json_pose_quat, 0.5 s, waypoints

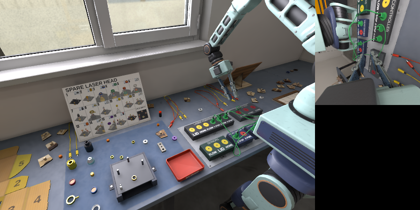R 378 -51 140, -68 -7 -73, 67 34 -66, 24. Base. Camera -118 592 587, 76 -32 -57, -41 -91 -4
{"arm": {"position": [0.378, -0.051, 0.140], "rotation": [0.282, -0.523, -0.769, 0.235], "gripper": 0.024}, "base": [0.000, 0.000, 0.000]}

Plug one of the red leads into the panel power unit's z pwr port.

{"arm": {"position": [0.429, -0.057, 0.075], "rotation": [0.365, -0.072, -0.925, 0.078]}}
